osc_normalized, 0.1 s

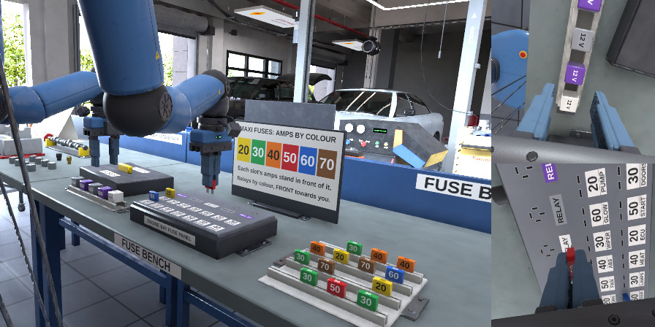R 468 -17 977, 0 -1 -100, -100 -3 0, 8. L 365 305 984, 0 0 -100, 100 3 0, 44. Base. Camera -115 -655 1176, 73 66 -18, 68 -73 5

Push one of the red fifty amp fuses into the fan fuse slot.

[-0.037, 0.138, -0.012, 0.000, 0.000, 0.000, 1.00, 0.000, 0.000, 0.000, 0.000, 0.000, 0.000, 0.07, 0.000, 0.000, 0.000]
